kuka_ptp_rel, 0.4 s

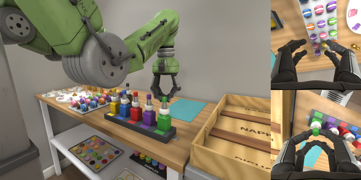R joints -2 -49 70 95 115 154 7, 338 -190 1007, 1 0 -100, -34 94 0, 10, tips 19 -13 144, 18 13 145, -18 4 146, -18 -4 146. L joints 15 -30 85 59 116 153 -4, 435 294 1046, 0 0 -100, 26 97 0, 52, tips 19 34 146, 18 -34 146, -18 -34 146, -18 34 146. Torso joints 828. Base. Camera -116 -425 1170, 74 62 -25, 63 -77 -4

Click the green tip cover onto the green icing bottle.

R: PTP_REL {A1 0.04, A2 0.93, A3 -1.85, A4 0.52, A5 0.83, A6 -0.95, A7 0.78}
R: GRIP(0.5)
R: SET_thumb({thumb_x -0.5, thumb_y 0.3, thumb_z 0.3})
R: SET_index({index_x 0.0, index_y -0.9, index_z 0.9})
L: PTP_REL {A1 -0.08, A2 0.13, A3 0.07, A4 -0.20, A5 -0.10, A6 0.09, A7 -0.01}
L: GRIP(53.4)
